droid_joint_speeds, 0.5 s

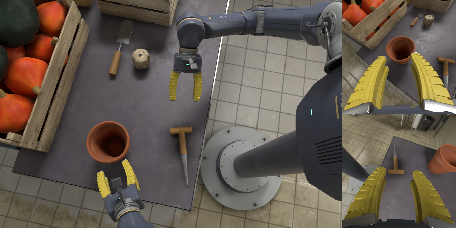R joints 4 36 -5 124 -129 104 -87, 409 -194 907, 8 78 -62, 100 -4 7, 64. L joints 36 25 -30 106 -143 86 -49, 636 60 975, 36 -71 -61, -91 -41 -6, 58. Camera 464 106 1808, -1 -26 -97, -100 2 0

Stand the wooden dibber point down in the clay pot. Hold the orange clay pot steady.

[0.20, -0.15, -0.53, -0.22, -0.35, 0.00, -0.01, 0.49, 0.17, -0.28, -0.06, -0.58, -0.12, -0.12, -0.01, 0.54]
